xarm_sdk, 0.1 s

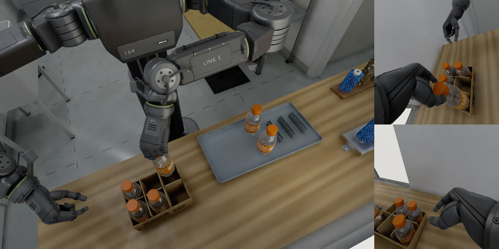R 534 -303 1078, -3 64 -77, 100 5 0, 6, tips 13 26 104, 13 52 105, 5 37 62, -8 34 56, -18 33 50. L 488 -86 1123, -1 1 -100, -77 64 2, 16, tips 12 -19 105, 12 -58 106, 5 -38 55, -8 -35 49, -18 -34 45. Base. Camera 766 -58 1610, -55 13 -83, 35 93 -9
right.set_servo_cartesian([534.4, -303.0, 1078.0, 179.8, -39.9, 93.0])
right.set_gripper_position(61)
right.move_thumb(12.7, 26.1, 104.3)
right.move_index(12.9, 52.4, 105.5)
right.move_middle(4.8, 36.6, 62.2)
right.move_ring(-8.1, 33.8, 55.6)
right.move_little(-17.6, 32.8, 50.1)
left.set_servo_cartesian([488.2, -85.5, 1122.9, 179.1, 0.1, -129.6])
left.set_gripper_position(166)
left.move_thumb(11.9, -19.5, 104.6)
left.move_index(12.3, -58.1, 105.6)
left.move_middle(5.3, -37.6, 54.9)
left.move_ring(-8.4, -35.3, 49.3)
left.move_little(-18.3, -33.9, 44.6)
base.move(0.0, 0.0, 0.0)

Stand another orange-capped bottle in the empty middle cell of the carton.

right.set_servo_cartesian([534.4, -303.0, 1078.2, 179.7, -40.0, 93.1])
right.set_gripper_position(65)
right.move_thumb(12.7, 25.6, 104.6)
right.move_index(12.7, 52.3, 105.4)
right.move_middle(4.7, 36.7, 62.3)
right.move_ring(-8.1, 34.0, 55.0)
right.move_little(-17.4, 32.8, 50.2)
left.set_servo_cartesian([499.8, -132.6, 1122.6, 179.9, -0.1, -133.6])
left.set_gripper_position(7)
left.move_thumb(12.4, -26.6, 103.3)
left.move_index(13.3, -50.3, 104.1)
left.move_middle(5.3, -37.7, 54.8)
left.move_ring(-8.4, -35.1, 49.7)
left.move_little(-18.1, -33.9, 44.5)
base.move(0.0, -0.1, 0.0)
